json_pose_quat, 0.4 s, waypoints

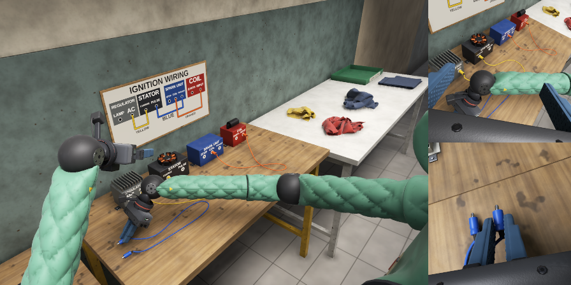R 872 323 45, -4 68 -73, 100 7 1, 13. L 758 270 436, 60 -66 -46, -75 -66 -3, 110. Camera 35 482 830, 73 -50 -47, -59 -80 -6
{"right": {"position": [0.872, 0.323, 0.045], "rotation": [0.266, -0.635, -0.679, -0.254], "gripper": 0.013}, "left": {"position": [0.758, 0.270, 0.436], "rotation": [0.203, 0.773, -0.362, 0.480], "gripper": 0.110}}

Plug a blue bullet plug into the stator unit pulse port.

{"right": {"position": [0.897, 0.233, 0.093], "rotation": [0.223, -0.737, -0.567, -0.292], "gripper": 0.000}, "left": {"position": [0.758, 0.269, 0.436], "rotation": [0.202, 0.773, -0.362, 0.480]}}
